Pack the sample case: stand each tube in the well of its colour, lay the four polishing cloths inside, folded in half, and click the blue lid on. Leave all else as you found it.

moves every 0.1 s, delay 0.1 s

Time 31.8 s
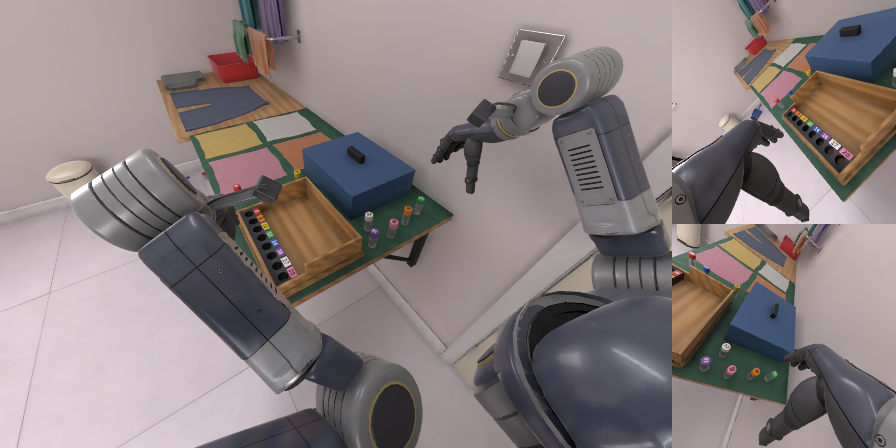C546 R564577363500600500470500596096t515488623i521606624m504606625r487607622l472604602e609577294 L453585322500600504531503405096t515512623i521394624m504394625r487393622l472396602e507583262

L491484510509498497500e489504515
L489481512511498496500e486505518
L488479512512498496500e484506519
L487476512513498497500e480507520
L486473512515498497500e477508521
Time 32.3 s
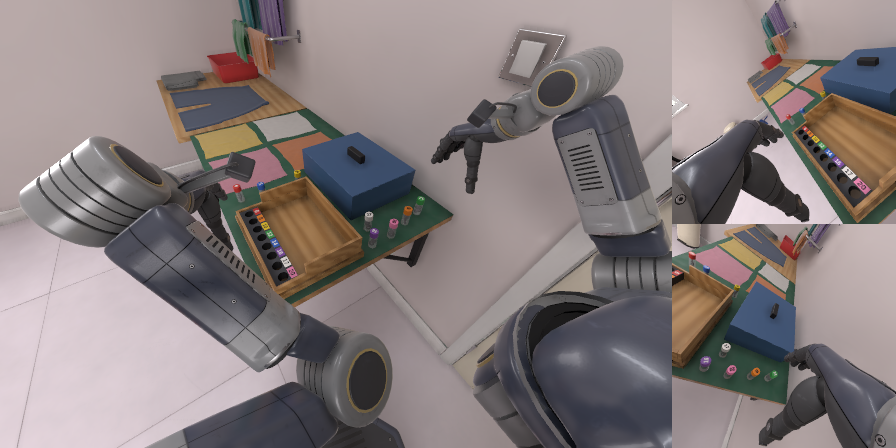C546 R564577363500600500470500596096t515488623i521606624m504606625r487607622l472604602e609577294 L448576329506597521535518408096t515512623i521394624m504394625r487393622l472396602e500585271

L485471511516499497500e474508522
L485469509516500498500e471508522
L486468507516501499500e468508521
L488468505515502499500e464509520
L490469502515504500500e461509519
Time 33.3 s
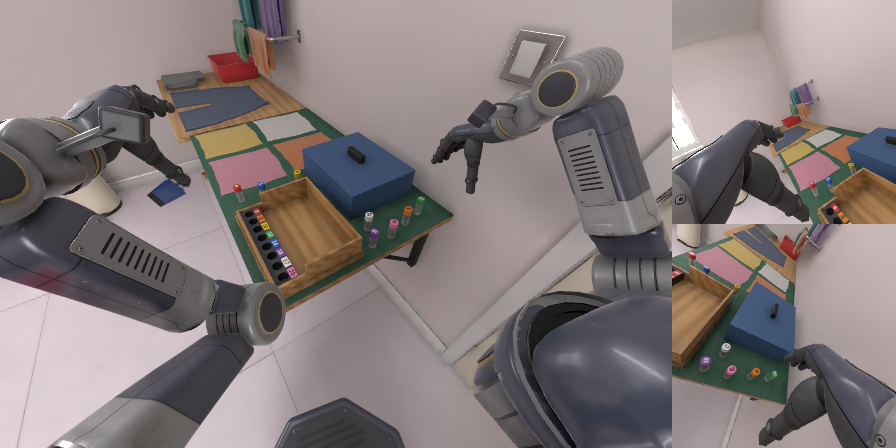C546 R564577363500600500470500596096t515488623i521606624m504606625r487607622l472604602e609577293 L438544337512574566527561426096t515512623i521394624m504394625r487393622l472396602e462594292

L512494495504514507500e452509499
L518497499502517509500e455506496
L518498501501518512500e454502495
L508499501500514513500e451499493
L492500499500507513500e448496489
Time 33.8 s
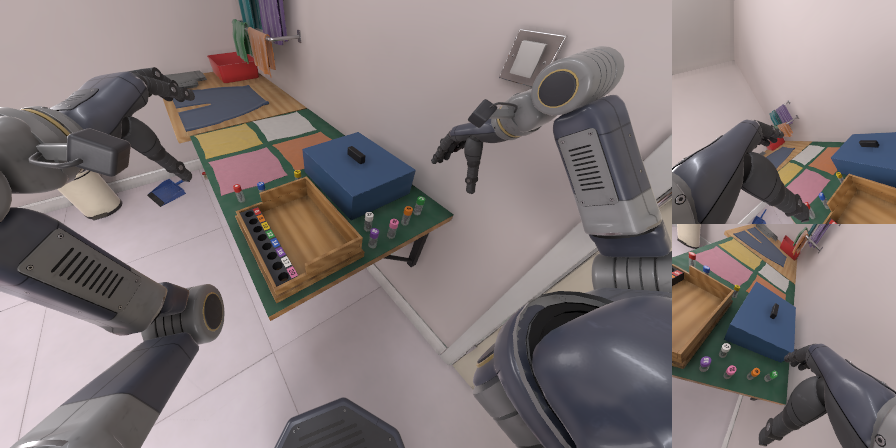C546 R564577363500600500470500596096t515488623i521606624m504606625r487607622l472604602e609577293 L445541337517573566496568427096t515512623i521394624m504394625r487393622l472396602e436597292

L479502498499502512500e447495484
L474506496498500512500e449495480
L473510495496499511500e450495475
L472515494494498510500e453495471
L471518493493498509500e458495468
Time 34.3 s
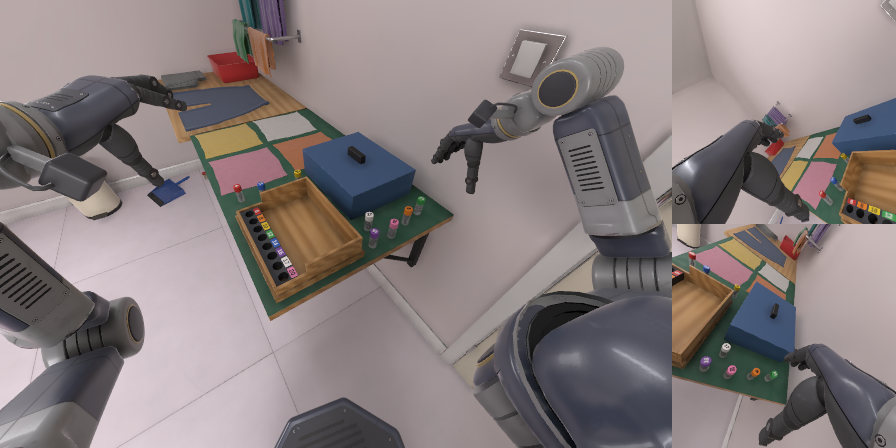C546 R564577363500600500470500596096t515488623i521606624m504606625r487607622l472604602e609577293 L435544336503578562477561424096t515512623i521394624m504394625r487393622l472396602e408594283

L471520491492497507500e461495465
L470522489490497506500e463494462
L469525487489497504500e468494460
L470526486489497503500e472494458
L471526484489496501500e476494458
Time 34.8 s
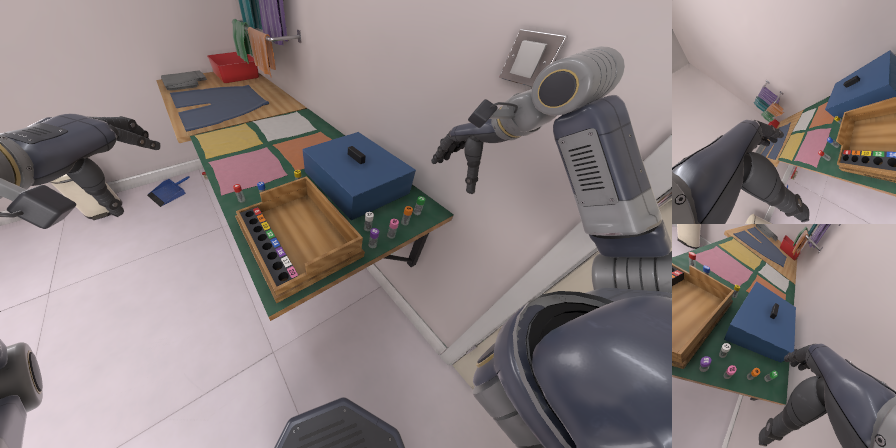C546 R564577363500600500470500596096t515488623i521606624m504606625r487607622l472604602e609577293 L419557331489587548474544414096t515512623i521394624m504394625r487393622l472396602e387591264

L471526481489496500500e480494458
L472527480488496499500e484494459
L474526479489495498500e488493460
L477524478490495497500e491494462
L479523477490495496500e493494463
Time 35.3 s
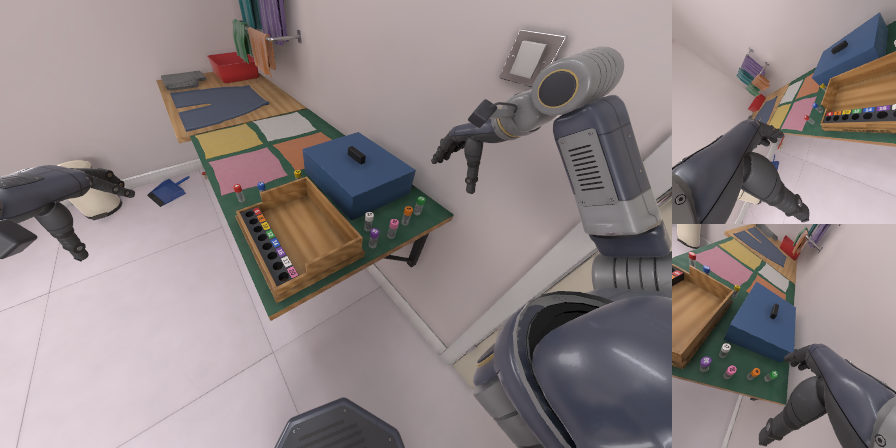C546 R564577363500600500470500596096t515488623i521606624m504606625r487607622l472604602e609577293 L403572321486595527482525405096t515512623i521394624m504394625r487393622l472396602e376588241

L481521477491495496500e496494467
L483519478492495495500e498495468
L485517479493495495500e499494470
L487516481493496495500e500495474
L489514482494496496500e501496478
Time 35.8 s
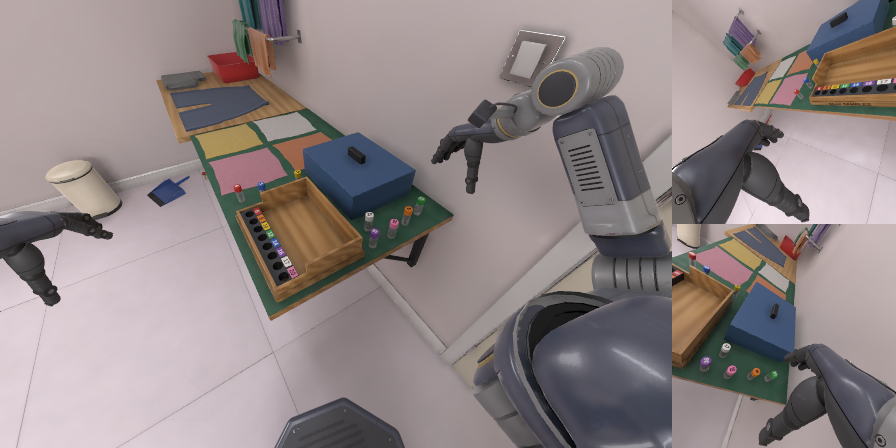C546 R564577363500600500470500596096t515488623i521606624m504606625r487607622l472604602e609577294 L393584309492599510492510401096t515512623i521394624m504394625r487393622l472396602e374585222

L491511484496496496500e502496480
L494509486497497497500e503497485
L495507488497498497500e502498488
L496506491497498498500e501498491
L497504494498498498500e501498495
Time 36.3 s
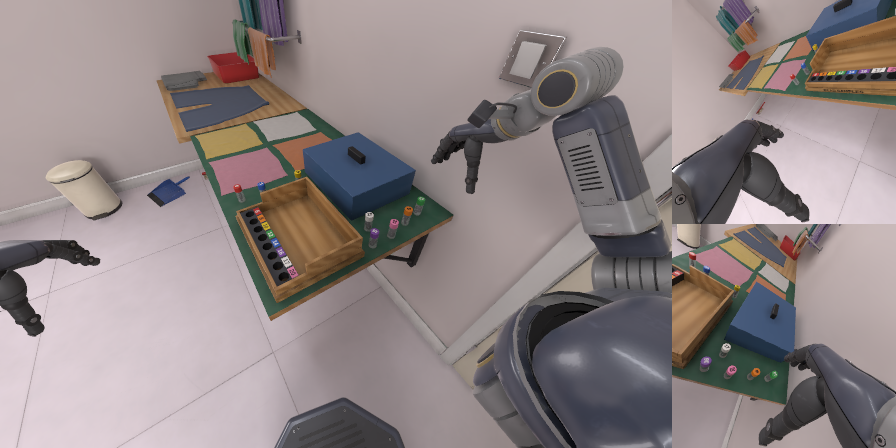C546 R564577363500600500470500596096t515488623i521606624m504606625r487607622l472604602e609577294 L389590301499600502498502400096t515512623i521394624m504394625r487393622l472396602e375584212

hold
L500500498500500500500
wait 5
L501499499
hold
hold
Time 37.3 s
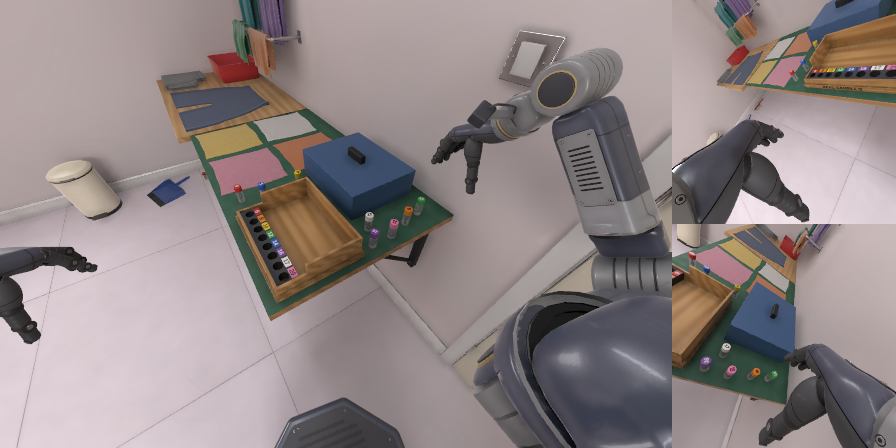C546 R564577363500600500470500596096t515488623i521606624m504606625r487607622l472604602e609577294 L389591299500600500500500400096t515512623i521394624m504394625r487393622l472396602e375584210

L500499499
hold
Ri501500500m501500500r500484501l500495502
Ri502500500r500456492l502471507
Ri502500500m502500500r502439465l506443491
Rr503454448l507443463
Rl504469455
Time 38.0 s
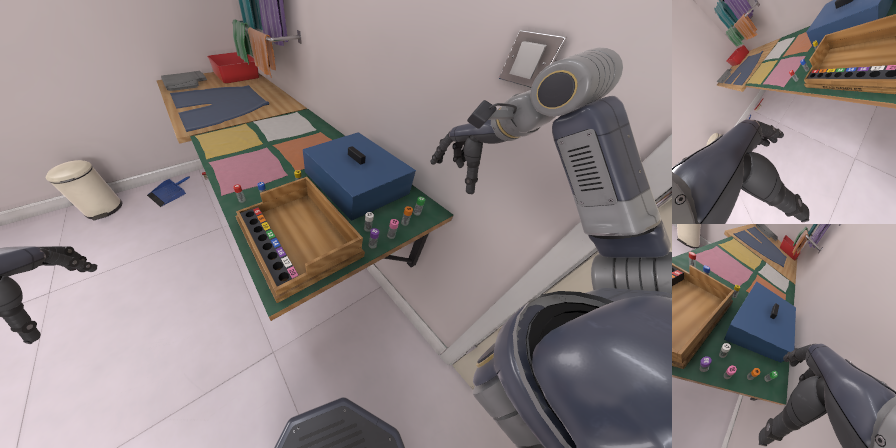C546 R564577363500600500470500596096t515488623i523605624m506606625r489548599l476556602e609577294 L388591299500600500500500400096t515512623i521394624m504394625r487393622l472396602e375584210

Rl500493469
Rl500500490
Rt500502501i500496501m500498500r500501496l501500495
R496503498500497500500t500511501i500486501m500489500r500501496l501501497
R490507498500494500500t500511501i500486501m500488500
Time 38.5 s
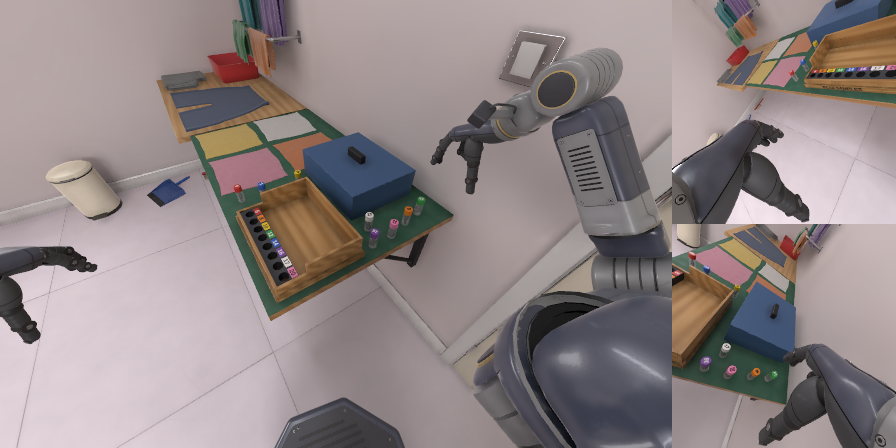C546 R564577363500600500470500595096t515489623i523602625m506605625r490540568l479538561e609577294 L388591299500600500500500400096t515512623i521394624m504394625r487393622l472396602e375584210

R483513499500491500500t500513500i501489500m500488500
R477517499500487500500t500512500i501489500m500488500
R474519498500485500500t500513500i500489500m500488500
R474519498501485500500t500512500i500490500m500488500
R475519498501486500500t500505500i500495500m500495500
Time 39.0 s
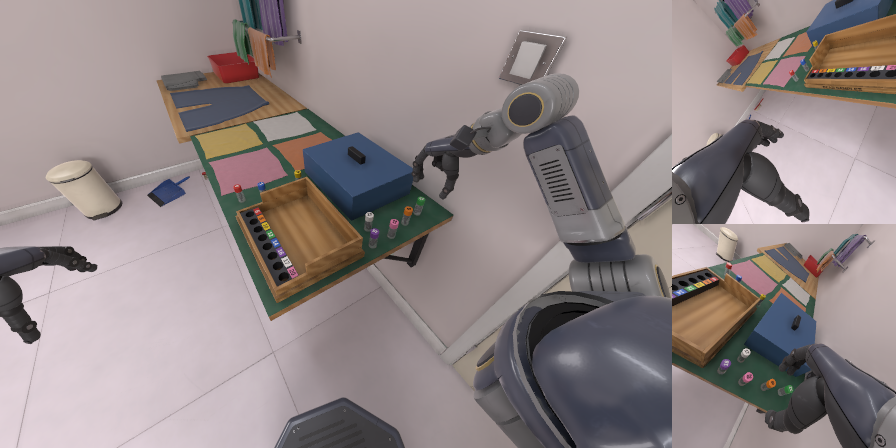C546 R553586363500600500450501587057t515510624i524581626m506584625r490540566l479539559e606583296 L388591299500600500500500400096t515512623i521394624m504394625r487393622l472396602e375584210

R474519499500486501500t500503500m500495500e492511506
R474520499500485501500t500501500i500498500m500499500
R474519498500485500500t500507499i499495499m500496499r500500498l500500499
R474519498500485500500t500501500i500499500m500499500r499500500l500499500
R474519499500485500500t500501500i500501500r500500501l500500501
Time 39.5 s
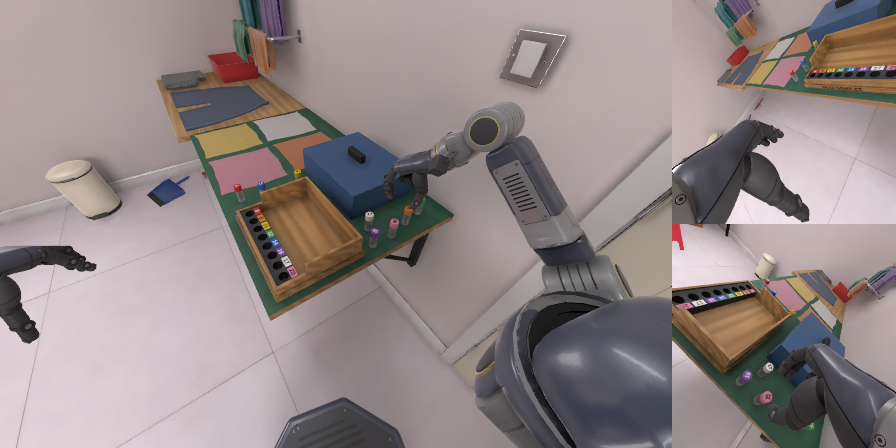C546 R539596363500600500428500569043t515518624i523575625m506577625r490540565l479539559e601589299 L389591299500600500500500400096t515512623i521394624m504394625r487393622l472396602e375583211

R476519499501486500500t500498500r500500501l500500501
R477519498501486501500t500499500
R483521498500489501500i500501500e492509502
R489523499500494500500e495509498
R495520499
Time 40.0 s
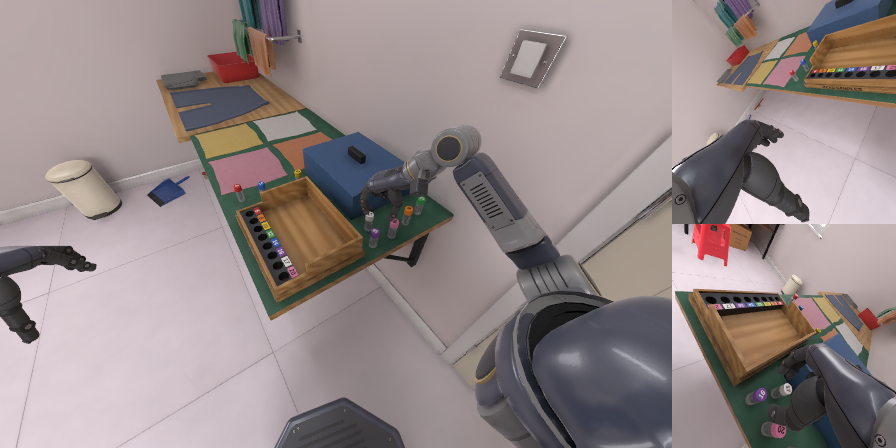C546 R527606362500600500414500551046t515516624i524577625m506577625r490540566l479539560e595595303 L389591299500600500500500400096t515512623i521394624m504394625r487393622l472396602e375583210

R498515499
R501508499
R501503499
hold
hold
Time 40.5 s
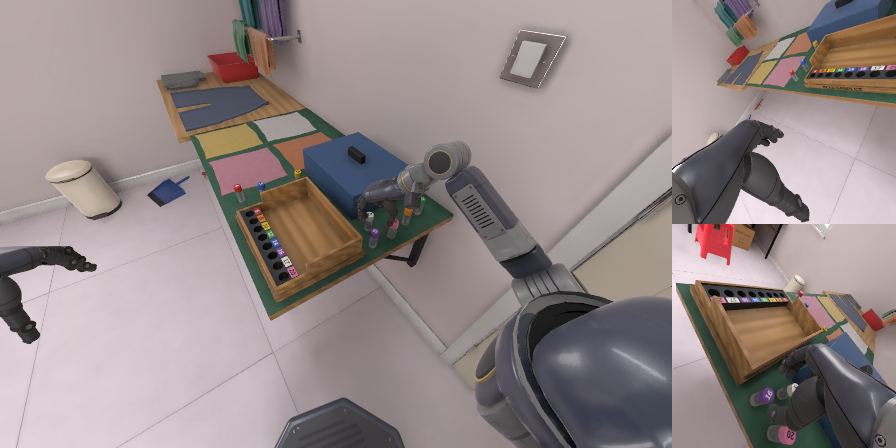C546 R526613363500600500413500550046t515516624i524577625m506577625r490540566l479539560e594599301 L389591299500600500500500400096t515512623i521394624m504394625r487393622l472396602e375583210

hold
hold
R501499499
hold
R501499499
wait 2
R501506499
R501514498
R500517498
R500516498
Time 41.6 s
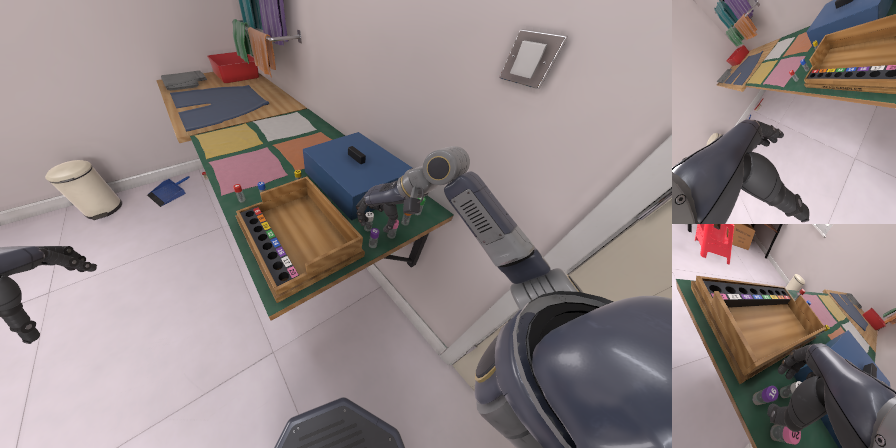C546 R526617362500600500413500550046t515516624i524577625m506577625r490540566l479539560e594600299 L389591299500600500500500400096t515512623i521394624m504394625r487393622l472396602e375583210

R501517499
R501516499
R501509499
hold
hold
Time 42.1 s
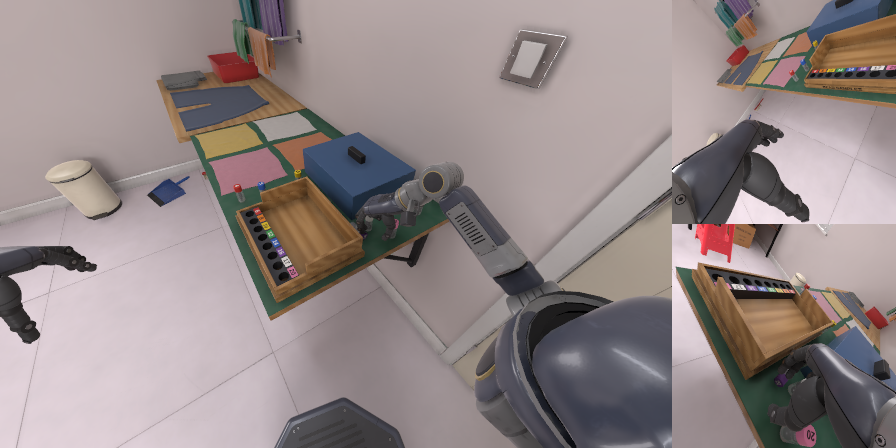C546 R526624362500600500413500550046t515516624i524577625m506577625r490540566l479539560e593605296 L389591299500600500500500400096t515512623i521394624m504394625r487393622l472396602e375583210

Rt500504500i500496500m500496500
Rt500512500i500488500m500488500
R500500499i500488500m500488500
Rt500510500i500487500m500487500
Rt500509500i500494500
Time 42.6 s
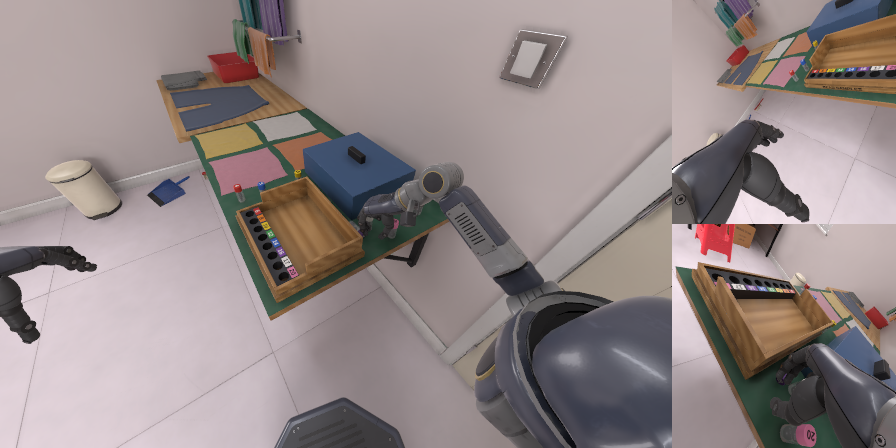C546 R526624362500600500413500550027t515525624i524567626m506567626r490540566l479539560e593605296 L389591299500600500500500400096t515512623i521394624m504394625r487393622l472396602e375583210

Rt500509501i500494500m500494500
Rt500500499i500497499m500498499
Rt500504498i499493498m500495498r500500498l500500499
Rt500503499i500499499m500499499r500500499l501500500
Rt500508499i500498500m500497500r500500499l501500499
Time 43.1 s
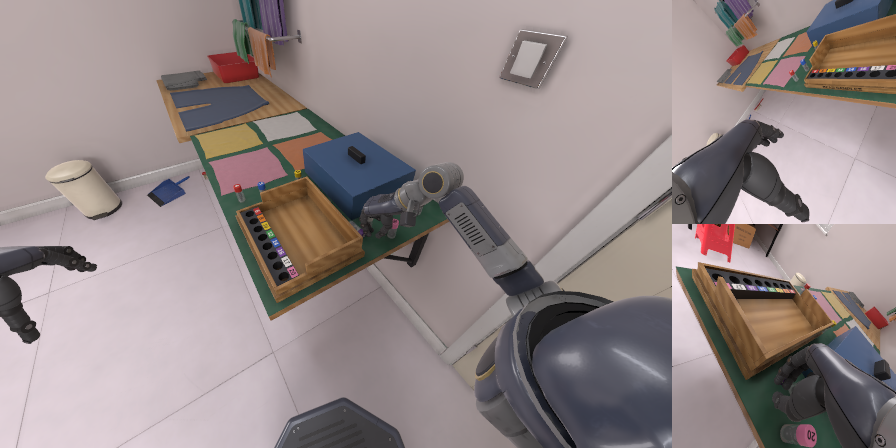C546 R526625362500600500413500550007t515535623i523556624m506557624r490540565l478539559e593605296 L389591299500600500500500400096t515512623i521394624m504394625r487393622l472396602e375583210

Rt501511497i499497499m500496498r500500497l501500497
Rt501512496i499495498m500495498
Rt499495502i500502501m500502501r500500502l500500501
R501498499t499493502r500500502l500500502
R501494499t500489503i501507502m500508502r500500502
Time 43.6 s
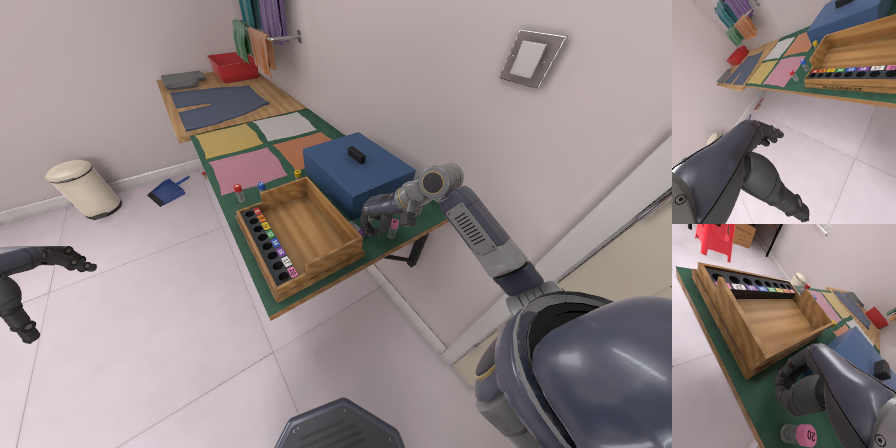C546 R526624362500600500413500550000t515541623i523556625m506555624r490540565l479539558e593605296 L389591299500600500500500400096t515512623i521394624m504394625r487393622l472396602e375583210

R500488499t500484501i501514501m500515501r500500501l500500501
R500482500t500480501i500518500m500518500e503488509
R500477502t500484500i500515500m500515500e504484512
R499479509499502500500m500508500
R498484516499505500500i500503500
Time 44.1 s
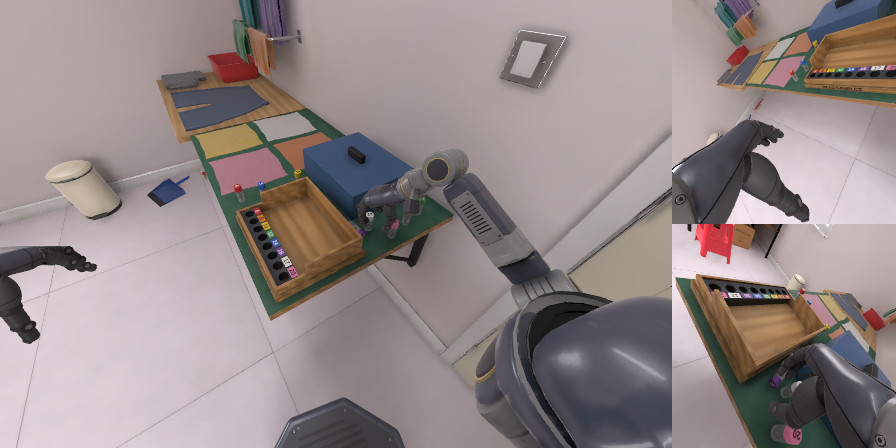C546 R526616363500600500413500550043t515518625i524576626m506576625r490540566l479539559e594601299 L389591299500600500500500400096t515512623i521394624m504394625r487393622l472396602e375583211

R498490521500506501500
R497495523500506500500
R497497521500506500500
R498498519501505500500
R499499514501504500500
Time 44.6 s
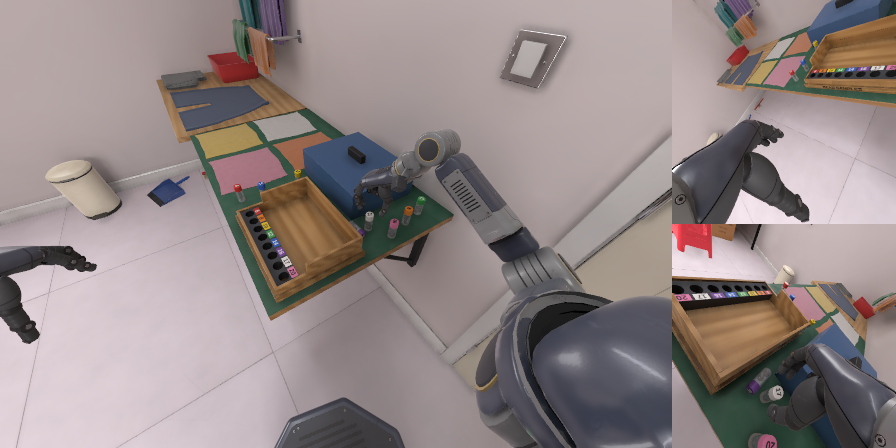C546 R525612373500600499419501558046t515516624i524577626m506577625r490540566l479539559e591595307 L389591299500600500500500400096t515512623i521394624m504394625r487393622l472396602e375583210

R499499509500503500500
hold
R501499501
hold
hold
R500499499
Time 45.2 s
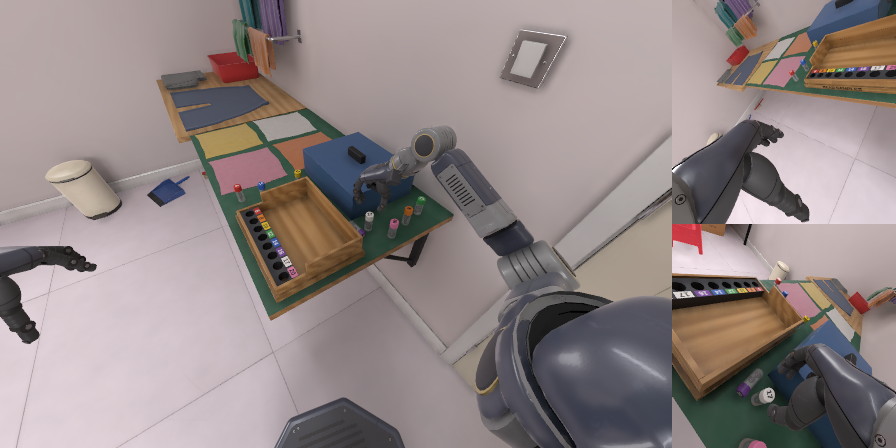C546 R524612378500600499421500562046t515516624i524577626m506577625r490540566l479539559e589594309 L389591299500600500500500400096t515512623i521394624m504394625r487393622l472396602e375583210

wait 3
R501504499t500503500i500498500m500499500
R501508499t500508499i500496499m500497499r500500499l500500499
R501513499501499500500t500502500i500498500m500499500r500501500l501500500e501505496
R500517499501498500500t500506499i500496499m500497499r500500499l500500499e500507495
R500519499t500499500i500499500m500498500r500500501l500500501e499509494
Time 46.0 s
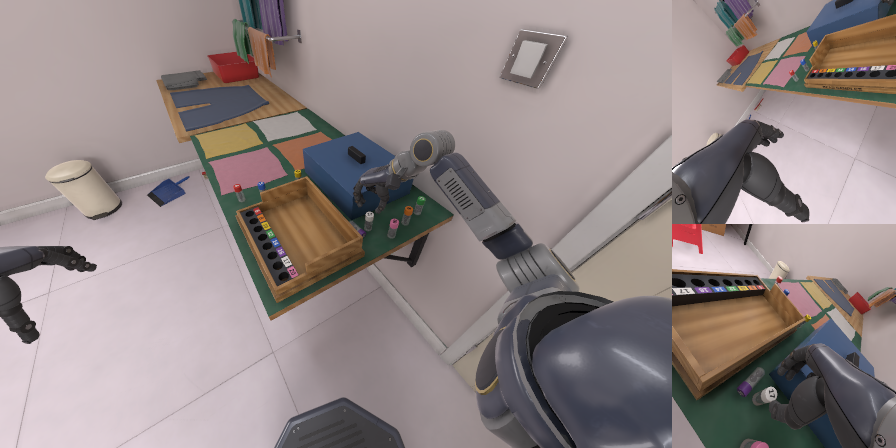C546 R525615378500600500421500561039t515521624i524574625m506575625r490540565l479539559e589595308 L389591299500600500500500400096t515512623i521394624m504394625r487393622l472396602e375583210

R501519500500498500500t500503500i500498500m500499500r499500500l500500501
R501518500t500497501i500501501m500501501r500500501
R500518500500499500500i500501500
R499516501499499499500
R500508501
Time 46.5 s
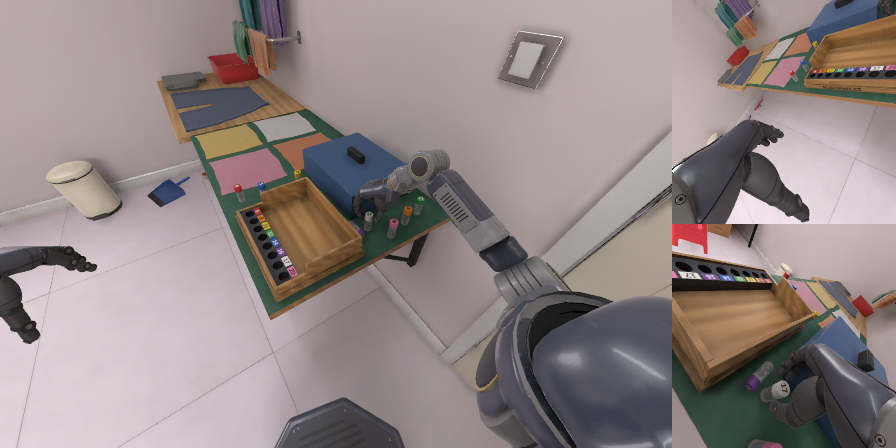C546 R524625378499600501419499559038t515521625i524573626m506573625r490540566l479539560e588600305 L388591299500600500500500400096t515512623i521394624m504394625r487393622l472396602e375584211

R500503499
hold
Rm500501500
hold
Rt500505500i500496500m500496500
Rt500506500i500490500m500495500
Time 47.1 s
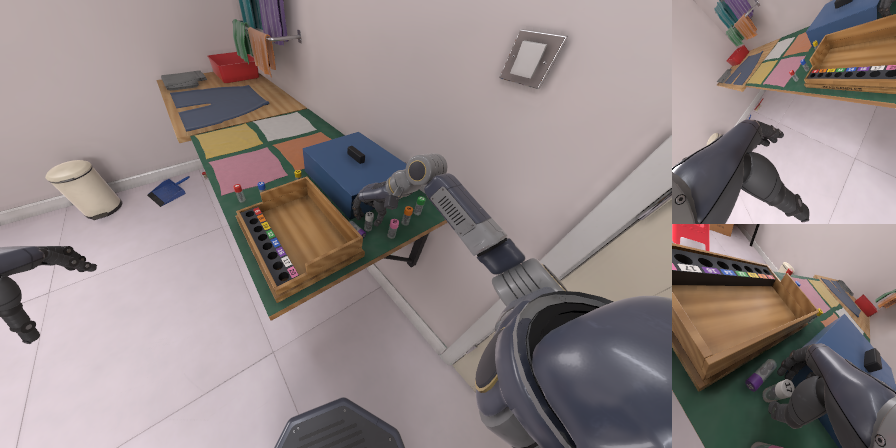C546 R524627378500600501419500558039t515520625i524574625m506574625r490540566l479539560e588601305 L389591299500600500500500400096t515512623i521394624m504394625r487393622l472396602e375583210

Rt500506500i500496500m500495500
Rt500505500i500495500m500495500
Rt500502500i500499500m500498500
Rt500505499i500497500m500498500r500500499l500500499
Rt500502500m500497500
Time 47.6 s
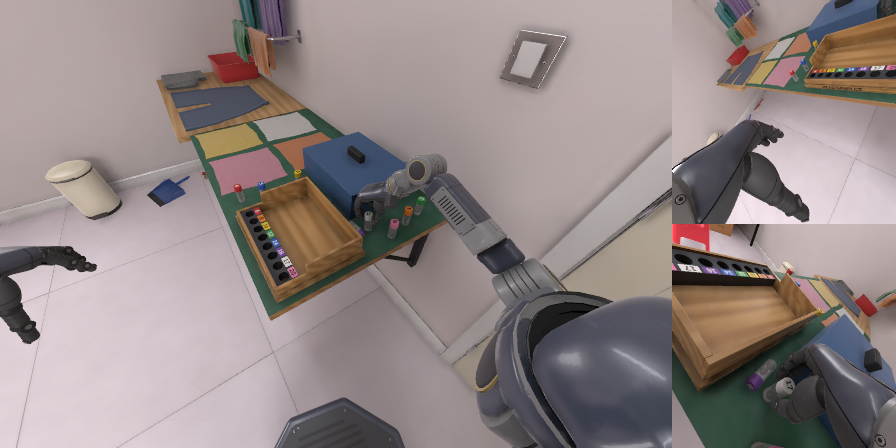C546 R524627378500600500419500558024t515527625i524566625m506567625r490540566l479539560e588601305 L389591299500600500500500400096t515512623i521394624m504394625r487393622l472396602e375583210

Rt500504499m500498499
Rt500505499i500498499m500497499r500500497l501500498
Ri500497499l501500497
Rt500505499r500500497
Rr500500497l500500498
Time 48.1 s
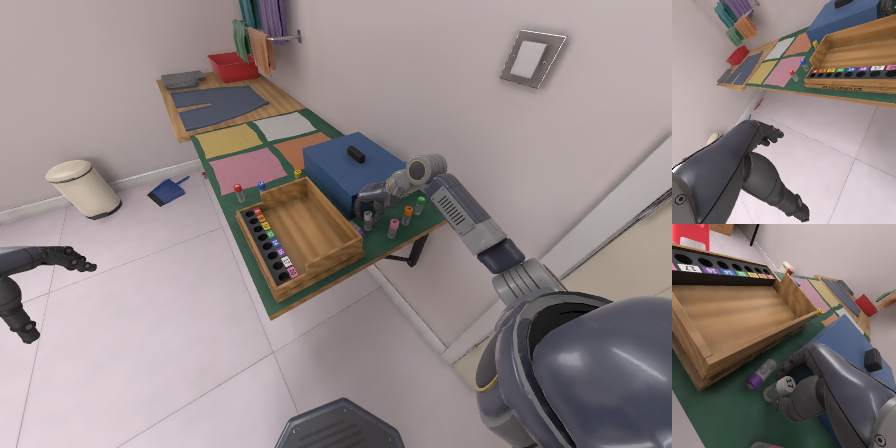C546 R524627378500600500419500558019t515530624i524564625m506565625r490540563l479539557e588601305 L389591299500600500500500400096t515512623i521394624m504394625r487393622l472396602e375583210

Ri499498500l500501498
R501498499t500504499r500501498
R501492499t500503499l500501499
R501483499i500499500m500499500
R500473499t500502500r499501501
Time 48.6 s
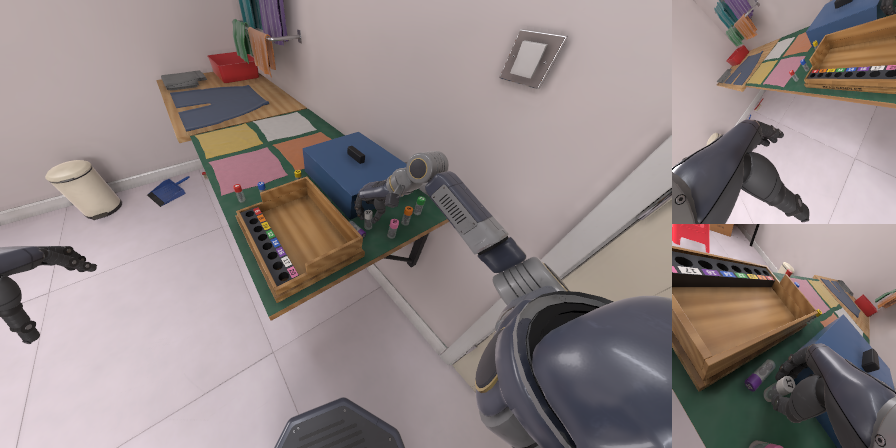C546 R525625378500600500419500558019t515530624i523564625m506565625r491541560l479540554e588600305 L389591299500600500500500400096t515512623i521394624m504394625r487393622l472396602e375583210

R500466499l500500501
R500463499r500500502e503478512
R499463499t500501500l500499502e503477512
R493466495500498500500m500499500
R485470490500496500500i500500499r500500501
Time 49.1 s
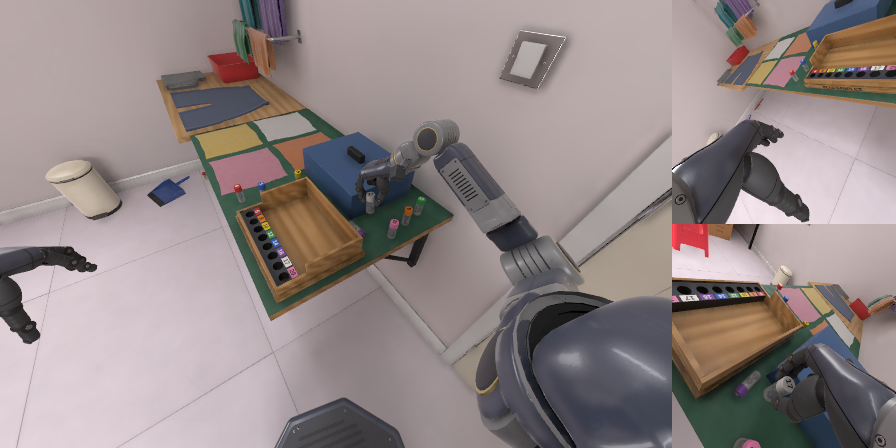C546 R524607378500600501419500558020t515530625i524564625m506565625r490541562l478540556e590591310 L389591299500600500500500400096t515512623i521394624m504394625r487393622l472396602e375583210

R478480485500493500500r500500502l501500501
R473491481499491500500t500501499
R470497479500490500500i500500501l501500501
R469499479500490501500l500500501e489499508
R470500479500491501500t500504499i500498500e489498508
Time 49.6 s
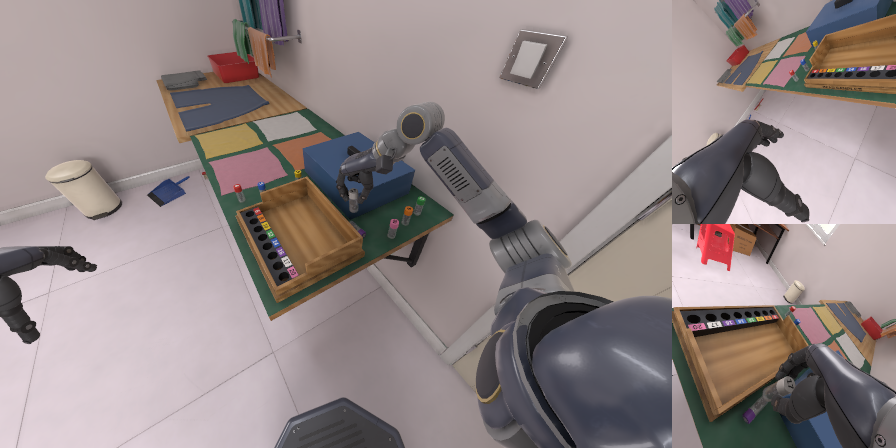C546 R510600369500600501411500545020t515530624i524565625m506565626r490541564l479539558e586587316 L389591299500600500500500400096t515512623i521394624m504394625r487393622l472396602e375583210

R470499479500491500500m500498499r500500499l500500499e487498509
R470499479500490500500r500500498l500500498e484498510
R470500479500490500500e484499509
R470500479500491501500t501503500
R470499479500491501500
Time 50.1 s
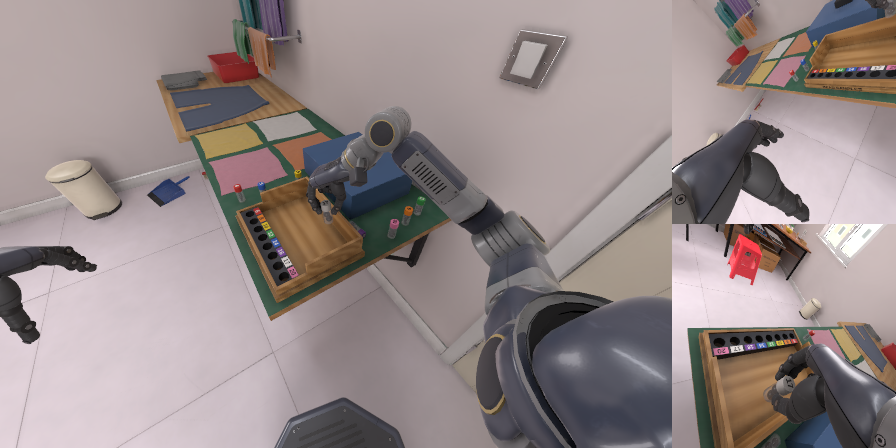C546 R493600358500600500404500529019t515530624i524564625m506564625r490541562l479540556e579586320 L389591299500600500500500400096t515512623i521394624m504394625r487393622l472396602e375583210

R470499480500491500500
R470500480500491500500t500502500m500499500
R470500479499491500500i500499500e479496509
R470500479500490501500t500501499r500500501l500500501e478494509
R470500480500490501500i499500500
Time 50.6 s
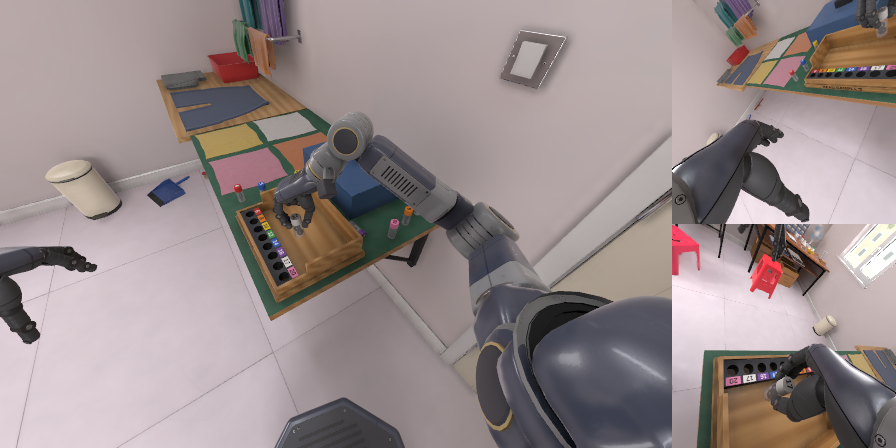C546 R476600348500600500401500512020t516530625i524564625m506564625r490541562l478539556e568585325 L389591299500600500500500400096t515512623i521394624m504394625r487393622l472396602e375584210

R471503480500490500500m500500499
R476513483500492500500r500500501l501500501
R482522487500495501500t500502500
R491526492t500504499i500498499m500498500r499500500
R498526497t500505499r499500498l500500498
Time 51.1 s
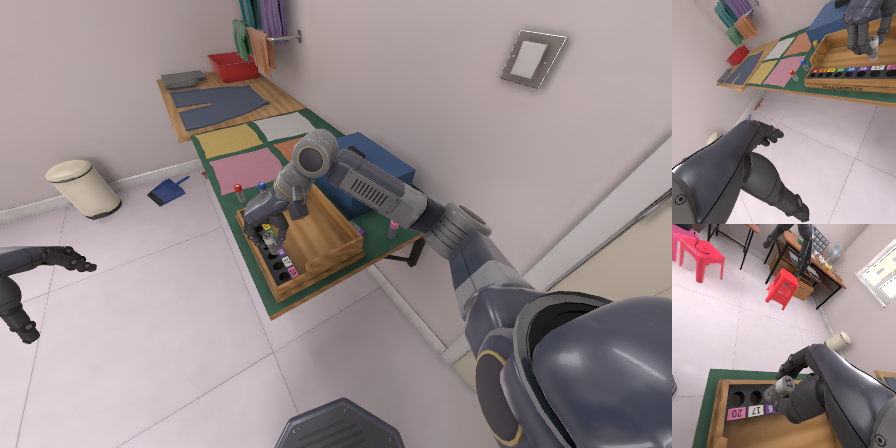C546 R463607339500600500400500497020t516530624i523564626m506565625r490541564l479539558e558587328 L389591299500600500500500400096t515512623i521394624m504394625r487393622l472396602e376583210

R502521499r500500497e504509495
R502514500i500498500m500497499l500500498
R501507499r500501498l500501498
Rr500501498
Rm500498499
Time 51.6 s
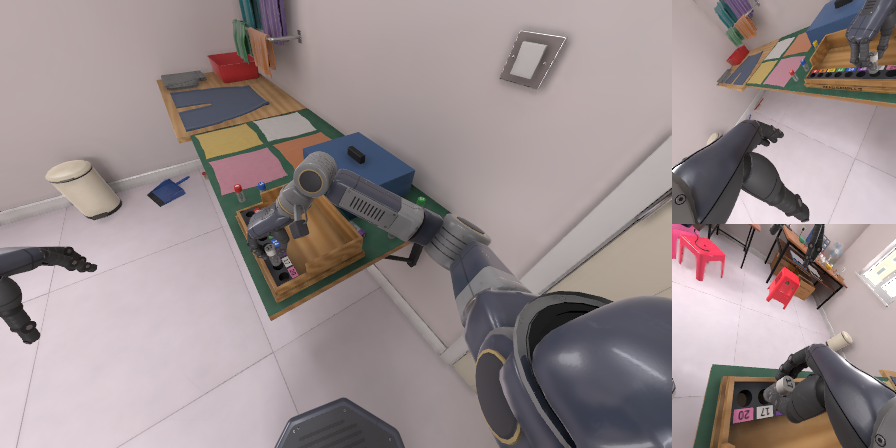C546 R462615339499600500400499497019t516531624i524564625m506564625r490541560l478540555e559592325 L389591299500600500500500400096t515512623i521394624m504394625r487393622l472396602e375584210

Rt499503499
Rm500499500r500500501l501500501
Rt499502500i500499500
R502499500500499500500t500502500r500500502
R503501500500499501500l500499501
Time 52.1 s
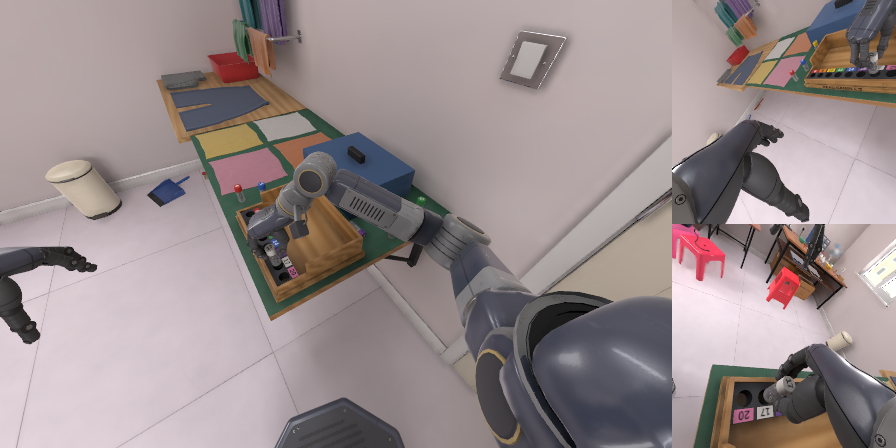C546 R462615339499600500400499497020t515530624i524564626m506565625r490541561l479540555e559592325 L389591299500600500500500400096t515512623i521394624m504394625r487393622l472396602e375584210

R503502500499500503500l500499501
R504503499498500504500t501502500m500499500r500499501l500499501
R504502499498500504500t501501500i500500499r500499502l500500501
R504502499498500505500l500500501
R504502500499500504500l500500501
